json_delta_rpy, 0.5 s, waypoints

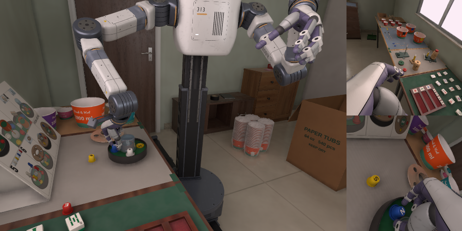R 386 -409 810, -11 14 -98, -76 -65 -1, 19, tips 15 24 124, 15 70 126, 6 45 70, -10 41 63, -22 41 56. L 625 17 1184, 11 -73 -67, -98 -19 5, 96, tips 15 12 123, 21 -106 124, 4 -106 125, -13 -107 122, -28 -104 102. Base. Camera 1078 -285 1200, -92 13 -36, 13 99 3

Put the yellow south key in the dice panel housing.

{"right": {"position": {"x": -0.7, "y": -2.0, "z": 17.9}, "rotation": {"roll": -2.3, "pitch": -3.1, "yaw": 2.6}, "thumb": {"thumb_x": 0.2, "thumb_y": 0.0, "thumb_z": 0.1}, "index": {"index_x": 0.0, "index_y": 0.5, "index_z": 0.0}, "middle": {"middle_x": 0.1, "middle_y": -0.3, "middle_z": 3.2}, "ring": {"ring_x": 0.0, "ring_y": -1.0, "ring_z": 2.7}, "little": {"little_x": 0.4, "little_y": -0.6, "little_z": 2.7}}, "left": {"position": {"x": -0.1, "y": 0.0, "z": -0.1}}, "base": {"forward": -0.1, "left": 0.0, "turn_left": 0.0}}
